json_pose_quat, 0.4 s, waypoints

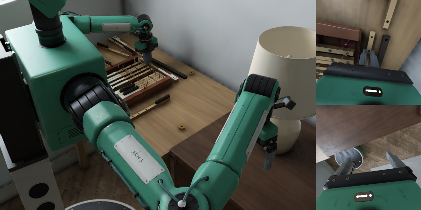R 416 -479 1058, 0 0 -100, 0 -100 0, 110. L 587 484 803, 0 -1 -100, 98 17 0, 11. Base. Camera -146 -1037 1824, 36 71 -61, 87 -49 -5
{"right": {"position": [0.416, -0.479, 1.058], "rotation": [0.000, -1.000, 0.000, 0.001], "gripper": 0.110}, "left": {"position": [0.587, 0.484, 0.803], "rotation": [0.004, 0.643, 0.766, -0.002], "gripper": 0.011}, "base": [0.000, 0.000, 0.000]}

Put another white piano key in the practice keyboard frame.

{"left": {"position": [0.584, 0.485, 0.871], "rotation": [0.004, 0.658, 0.753, -0.001], "gripper": 0.000}}
